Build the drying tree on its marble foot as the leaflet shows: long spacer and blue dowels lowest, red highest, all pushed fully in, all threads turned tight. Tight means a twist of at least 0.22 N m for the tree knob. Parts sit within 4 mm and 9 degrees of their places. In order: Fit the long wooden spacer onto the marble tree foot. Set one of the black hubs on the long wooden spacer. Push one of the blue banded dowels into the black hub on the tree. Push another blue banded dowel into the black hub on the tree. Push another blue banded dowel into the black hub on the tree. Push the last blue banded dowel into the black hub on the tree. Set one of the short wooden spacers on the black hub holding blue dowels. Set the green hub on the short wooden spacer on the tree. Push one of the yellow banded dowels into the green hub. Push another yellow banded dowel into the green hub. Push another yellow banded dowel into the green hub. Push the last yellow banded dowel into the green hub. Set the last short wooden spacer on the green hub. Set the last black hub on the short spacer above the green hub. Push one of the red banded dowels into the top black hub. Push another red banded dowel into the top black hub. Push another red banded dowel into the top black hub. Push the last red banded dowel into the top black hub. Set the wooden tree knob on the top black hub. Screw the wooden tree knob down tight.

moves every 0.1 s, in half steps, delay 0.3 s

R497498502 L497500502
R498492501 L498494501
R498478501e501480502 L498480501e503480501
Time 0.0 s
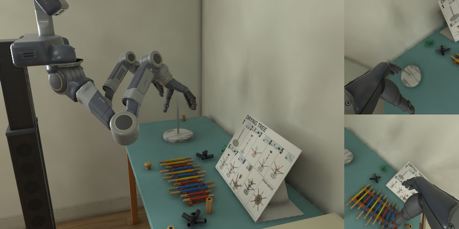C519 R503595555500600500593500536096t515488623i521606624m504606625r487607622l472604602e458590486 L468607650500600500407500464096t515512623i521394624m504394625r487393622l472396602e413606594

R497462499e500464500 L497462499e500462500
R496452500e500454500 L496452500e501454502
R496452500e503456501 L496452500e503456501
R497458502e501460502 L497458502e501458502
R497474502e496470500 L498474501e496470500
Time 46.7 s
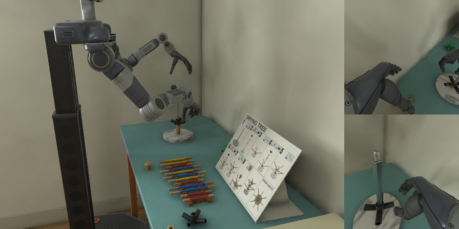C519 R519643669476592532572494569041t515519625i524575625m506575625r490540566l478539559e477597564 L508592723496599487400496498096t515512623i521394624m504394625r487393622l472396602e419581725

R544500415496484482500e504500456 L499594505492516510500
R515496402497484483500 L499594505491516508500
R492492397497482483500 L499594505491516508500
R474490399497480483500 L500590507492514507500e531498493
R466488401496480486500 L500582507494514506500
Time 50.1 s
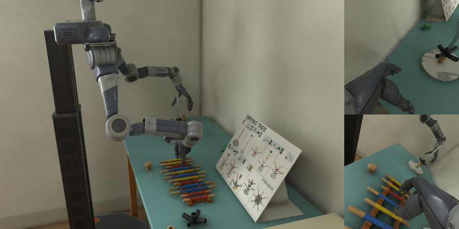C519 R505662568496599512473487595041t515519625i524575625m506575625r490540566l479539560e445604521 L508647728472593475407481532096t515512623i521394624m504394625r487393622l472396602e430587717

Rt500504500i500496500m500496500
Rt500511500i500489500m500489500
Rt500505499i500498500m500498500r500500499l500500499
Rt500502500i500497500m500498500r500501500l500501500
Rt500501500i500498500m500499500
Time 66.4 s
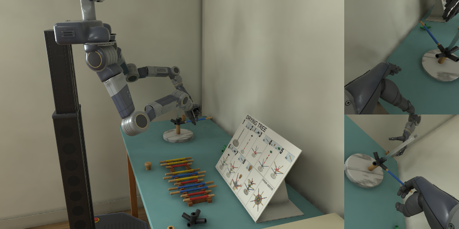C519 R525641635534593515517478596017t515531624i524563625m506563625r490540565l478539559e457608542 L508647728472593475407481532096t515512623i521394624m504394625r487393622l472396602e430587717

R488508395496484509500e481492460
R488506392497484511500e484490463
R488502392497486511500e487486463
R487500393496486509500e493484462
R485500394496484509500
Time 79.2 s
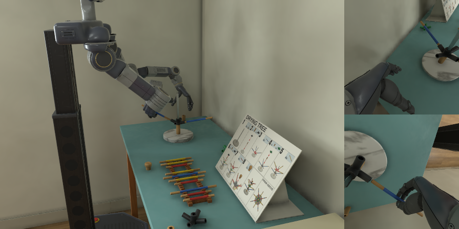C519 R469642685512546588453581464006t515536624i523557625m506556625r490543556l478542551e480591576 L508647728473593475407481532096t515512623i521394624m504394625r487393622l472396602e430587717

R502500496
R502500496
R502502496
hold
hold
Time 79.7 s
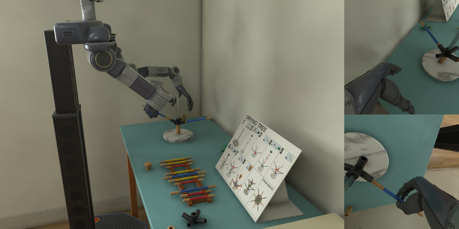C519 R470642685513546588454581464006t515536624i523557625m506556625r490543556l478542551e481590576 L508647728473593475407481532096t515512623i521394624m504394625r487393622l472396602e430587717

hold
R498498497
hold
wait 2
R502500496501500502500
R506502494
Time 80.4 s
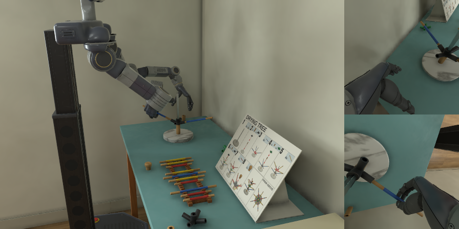C519 R471643685513546588454581464006t515536624i523557625m506556625r490543556l478542551e481590576 L508647728473593475407481532096t515512623i521394624m504394625r487393622l472396602e430587717

R509504492500500500500
R510506494499500498500
R510508494498500497500
R510508494
R510508494500500496500
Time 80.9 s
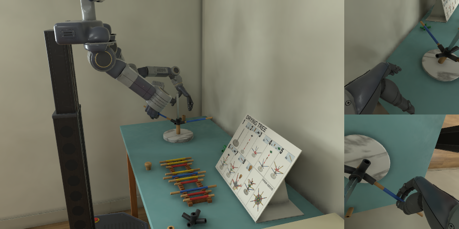C519 R472643684512546588454581464006t515536624i523557625m506556625r490543556l478542551e481590575 L508647728473593475407481532096t515512623i521394624m504394625r487393622l472396602e430587717

R510506494
R509504492499500498500
R509504492
R506502494
hold
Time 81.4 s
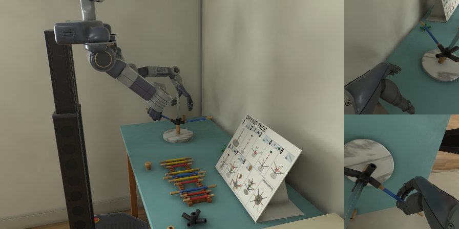C519 R476646683514546587456582463006t515536624i523557625m506556625r490543556l478542551e481590574 L508647728473593475407481532096t515512623i521394624m504394625r487393622l472396602e430587717

hold
Rt500505499i500498500m500497499
Rt501500500i500499500m500499500
Rt500499500i500502500m500502500
Rt500498500i500503500m500503500
R499498498t500497500i500504500m500504500
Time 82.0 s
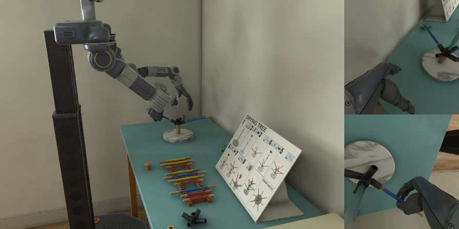C519 R477646683514547587456582463006t514536624i523557625m506556625r490543556l478542551e481590574 L508647728473593475407481532096t515512623i521394624m504394625r487393622l472396602e430587717

Rt501496500i500504500m500505500r500499502l500499501
Ri500503500r500500504l501498505
Ri500502500r500499504l500499503
Rr500498506l501498505
Rr500498505l500500503
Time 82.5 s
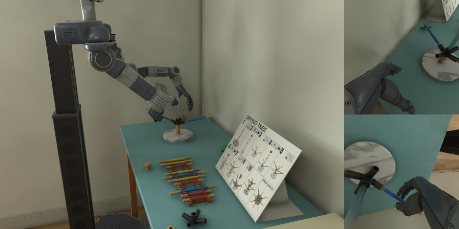C519 R477647683514547587456582463016t514531625i523562625m506562625r490542557l478542552e481590574 L508647728473593475407481532096t515512623i521394624m504394625r487393622l472396602e430587717

Rr500499504l500500502 L485500495501500497500
Rr500500502l500500502 L463502492499500494500
R490490487r500500502 L439504488497500490500
R478476467500502500500 L423504486497500488500
R470472443499508503500 L417504483496500486500e413544469
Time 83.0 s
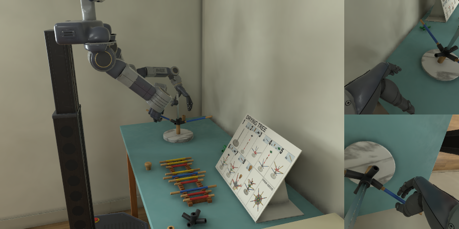C519 R477646683514547587456582463018t515530625i523563625m506563625r490540565l478540557e481590574 L506647727474593475407482532096t515512623i521394624m504394625r487393622l472396602e429588717

R468480421497518511500l501499501 L419504482496500486500e421538462
R472490407495526515500 L429504483495500489500
R477500404496530516500 L440504485497500490500
R482506405494530518500 L460502492499500494500
R484508409494530518500 L481500495499500498500
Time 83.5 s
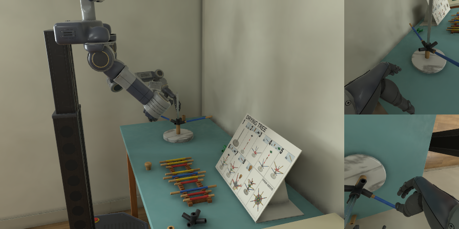C519 R471642669519549585449579466018t515530625i523563625m506563625r490540566l479539559e480594563 L486649724486595472405495532096t515512623i521394624m504394625r487393622l472396602e407600709

R489508413494532518500 L495500499
R493508415494532518500
R497506415494530518500
R500506416494530518500
R503504416494530518500
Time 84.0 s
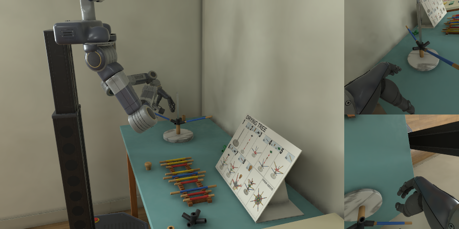C519 R468643644534557575429568481018t515530625i523563625m506563625r490540566l479539560e467602540 L480650722490595471405499532096t515512623i521394624m504394625r487393622l472396602e400605702

R507504419494530518500
R511502421494532518500
R512502423493532519500
R514500426493530519500
R516500427494530518500e461476456
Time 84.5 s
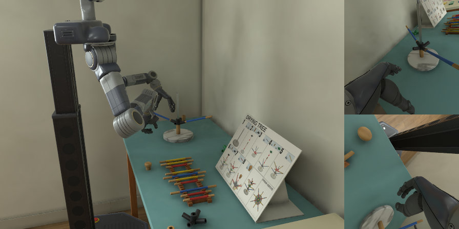C519 R470645621544566561416555501018t515530625i523563625m506563625r490540566l479539560e456598520 L480650722489595471405499532096t515512623i521394624m504394625r487393622l472396602e400604702

R519500428496530516500e459478459
R519498428494530518500e462478465
R522498428494530518500
R526498431493530516500
R528500431493530516500
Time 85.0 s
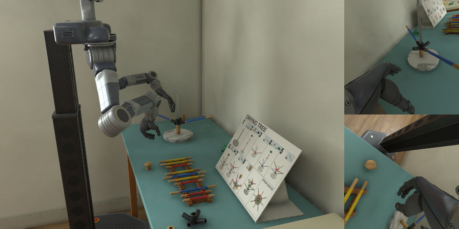C519 R475645601547577544412541523018t515530625i523563625m506563625r490540566l479539560e446591507 L480650722489595471405499532096t515512623i521394624m504394625r487393622l472396602e400605703

R528500431496530516500
R528500431496530516500
R530500430494530518500
R533500431494532518500
R536502432494532518500
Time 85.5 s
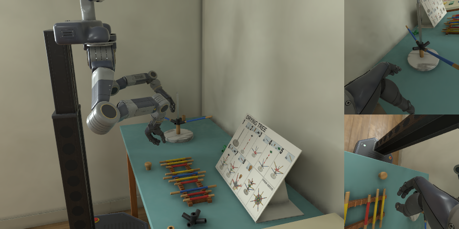C519 R481645583545585528415530544018t515530625i523563625m506563625r490540566l479539560e437585499 L480650722489595471405499532096t515512623i521394624m504394625r487393622l472396602e400604703

R536504432495530515500
R537506431495530515500
R540506431494530518500
R543508432494530518500
R546510430493530516500
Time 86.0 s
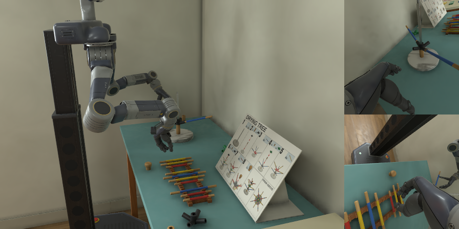C519 R492646562535593511429519568018t515530625i523563625m506563625r490540566l479539560e434582497 L480650722489595471405499532096t515512623i521394624m504394625r487393622l472396602e400604703

R548514429495530515500
R550516428496532516500
R551518427494530518500e547488504
R552522428493528516500e554486507
R553528433495528515500e556492515
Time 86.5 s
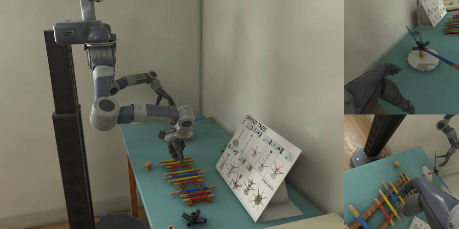C519 R504649542520598498449512585018t515530625i523563625m506563625r490540566l479539560e440581497 L480650722489595471405499532096t515512623i521394624m504394625r487393622l472396602e400604702

R542536446496524512500e550500521
R524544467495516508500e538508524
R510538485498510504500e523510519
R501518495
hold
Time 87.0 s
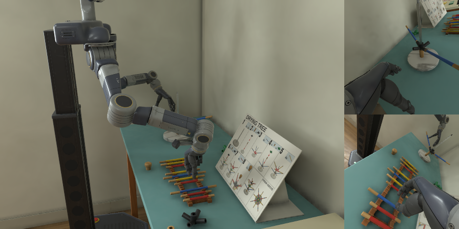C519 R517657525504600491470510595018t515530625i523563625m506563625r490540566l479539560e454579500 L480650722489595471405499532096t515512623i521394624m504394625r487393622l472396602e400605702

hold
hold
hold
R498500501
hold
R498500504
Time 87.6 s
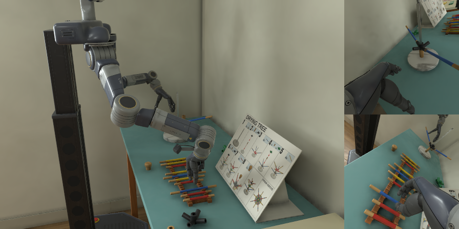C519 R517661524503600490473510596018t515530625i523563625m506563625r490540566l479539560e456580502 L480650722489595471405499532096t515512623i521394624m504394625r487393622l472396602e400605702

hold
hold
hold
R498518501
R498536501
R498540501
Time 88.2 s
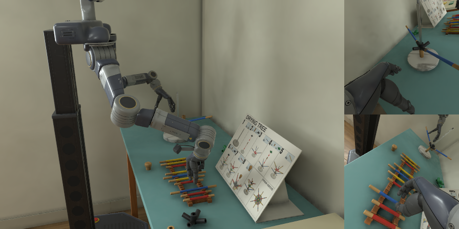C519 R517661524503599490473510596018t515530625i523563625m506563625r490540566l479539560e456580502 L480650722489595471405499532096t515512623i521394624m504394625r487393622l472396602e400605702

R498534501497500499500
R497528499
R497522499
R497512499
R498502501
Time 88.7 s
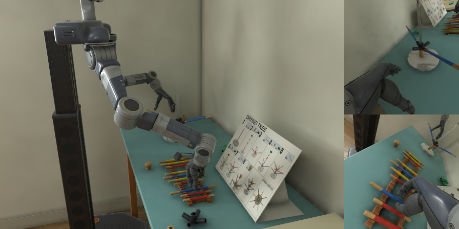C519 R517669524503599490473511596018t515530625i523563625m506563625r490540566l479539560e458584506 L480650722489595471405499532096t515512623i521394624m504394625r487393622l472396602e400605702

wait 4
R500498500
hold
hold
R497498499
hold
